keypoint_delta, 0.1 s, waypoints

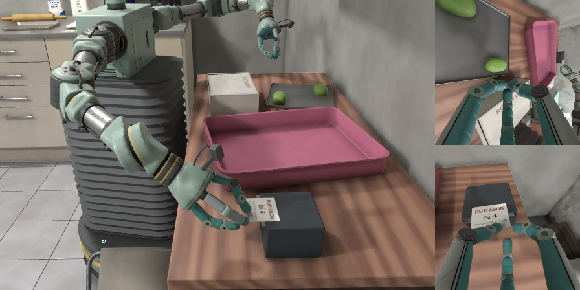R 34 466 591, 80 58 -14, -43 41 -80, 24, tips 0 -20 146, 17 10 146, -18 10 146. L 210 383 1478, 12 72 -69, 38 -67 -64, 5, tips 0 11 147, 9 -5 147, -8 -5 146. Base. Camera 1347, -1 46 89, 100 2 0

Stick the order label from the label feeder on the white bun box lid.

R522500503498500497502497504t500500500i500500500m500500500 L500500500502497497498503503t500500500i500500500m500500500 B500500500
